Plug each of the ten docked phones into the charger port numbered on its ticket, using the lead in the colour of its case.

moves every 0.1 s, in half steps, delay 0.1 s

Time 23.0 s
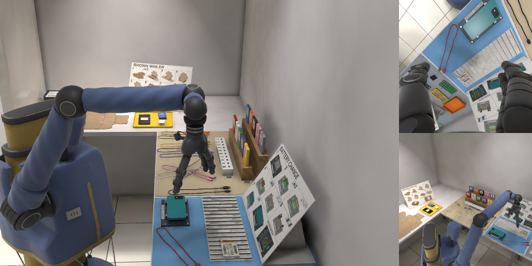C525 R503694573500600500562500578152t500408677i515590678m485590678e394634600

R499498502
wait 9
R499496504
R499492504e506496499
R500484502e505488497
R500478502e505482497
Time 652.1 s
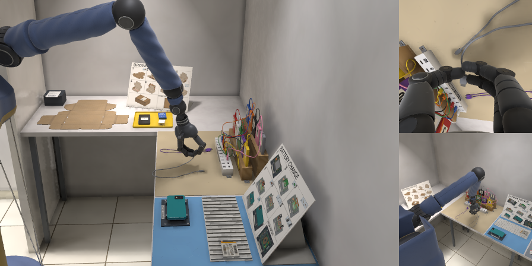C525 R503735698531595509409527532000t500487659i515502660m485513661e438561642

R518492498479438474500
R517492496476440471500e506506517
R517492496476440469500
R517492496474442467500
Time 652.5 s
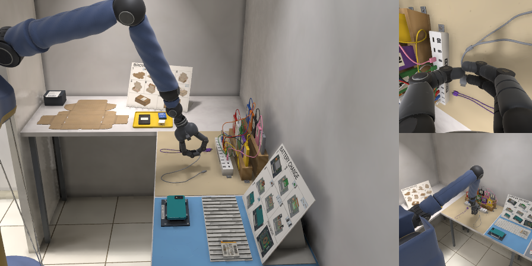C525 R508734698545589511413546483000t500487659i515501660m485513661e438559645

R519492495471444466500
R520492497469448464500
R520494497466450463500
R520496497466452461500
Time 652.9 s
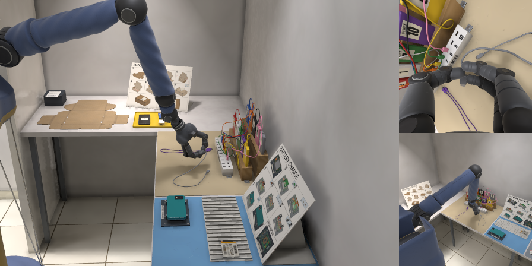C525 R513732697561578514443556440000t500487659i515501660m485513661e439558650

R519496495465456457500
R521494495462458454500
R526496496460462452500
R528496495460468452500
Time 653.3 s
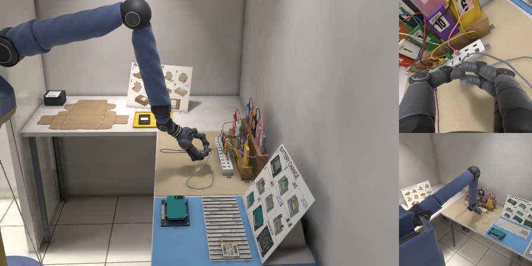C525 R519731697578560518485546412000t500487659i515501660m485513661e442564657

R526498496462474452500
R528498497465478449500
R528500497468484452500
R528502495471488456500
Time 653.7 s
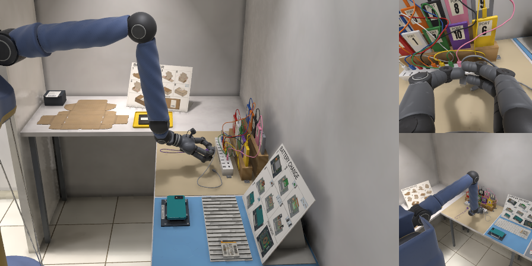C525 R526731697591536520514519403000t500487659i515501659m485512661e446578664

R528500497475490457500
R543504498478494460500
R560510502481496463500
R563512505490498474500
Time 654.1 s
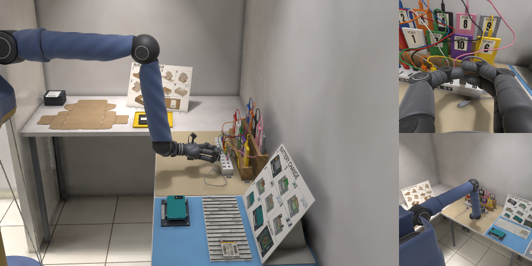C525 R535731697597513521522494403000t500487659i515501659m485512660e449600665

R555510505
R536504504
hold
R498496500
